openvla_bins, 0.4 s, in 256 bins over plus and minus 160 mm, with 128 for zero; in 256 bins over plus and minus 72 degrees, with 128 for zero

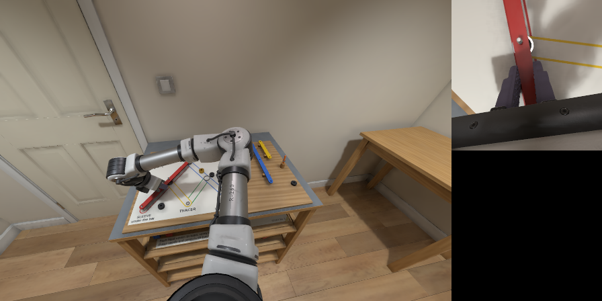R -278 155 660, 21 43 88, 90 26 -34, 19. Base. Camera 1367, 0 -79 -62

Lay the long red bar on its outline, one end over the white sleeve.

128 129 129 128 128 128 70 128 128 128
